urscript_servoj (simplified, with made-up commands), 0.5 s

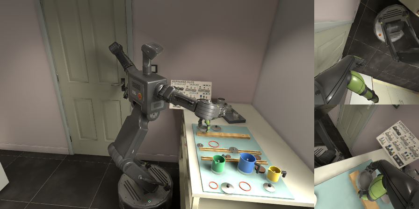R joints 45 97 -67 118 123 -54 -76, 293 -342 72, 0 0 -100, 18 98 0, 58, tips 15 10 125, 23 84 126, 6 83 125, -10 40 61, -21 40 55. L joints 16 134 -60 138 116 -71 31, 24 379 162, -88 -37 -30, -21 -25 94, 96, tips 15 12 123, 21 -106 124, 4 -106 125, -13 -107 122, -28 -104 102. Torso joints 455. Base. Camera -652 -1072 785, 53 74 -42, 82 -57 2
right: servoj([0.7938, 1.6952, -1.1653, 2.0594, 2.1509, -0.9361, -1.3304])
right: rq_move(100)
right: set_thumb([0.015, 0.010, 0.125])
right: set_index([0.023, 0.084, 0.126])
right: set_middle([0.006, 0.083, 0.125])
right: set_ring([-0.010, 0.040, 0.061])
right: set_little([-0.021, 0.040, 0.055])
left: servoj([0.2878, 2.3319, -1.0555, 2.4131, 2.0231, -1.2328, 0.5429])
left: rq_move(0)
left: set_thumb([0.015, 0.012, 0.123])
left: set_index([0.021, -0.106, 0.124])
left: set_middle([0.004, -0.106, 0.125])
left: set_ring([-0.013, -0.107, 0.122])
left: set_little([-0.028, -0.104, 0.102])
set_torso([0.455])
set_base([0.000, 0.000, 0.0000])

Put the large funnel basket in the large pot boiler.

right: servoj([0.7946, 1.6965, -1.1636, 2.0630, 2.1503, -0.9366, -1.3268])
right: rq_move(139)
right: set_thumb([0.015, 0.012, 0.124])
right: set_index([0.023, 0.083, 0.126])
right: set_middle([0.006, 0.080, 0.125])
right: set_ring([-0.010, 0.042, 0.058])
right: set_little([-0.021, 0.041, 0.053])
